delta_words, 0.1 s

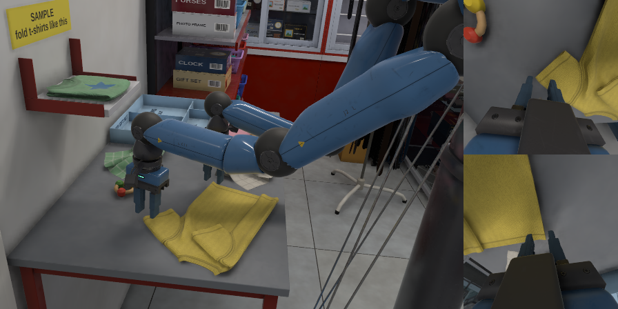R -13 585 1059, 0 100 0, -91 0 41, 31. L -175 587 872, -3 100 1, 91 3 -41, 33. Base. Camera 1443, 3 43 90, 100 -7 0

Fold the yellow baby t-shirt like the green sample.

R down 5 tipright 1 L left 1 down 4 away 1 tipright 1 B500500500
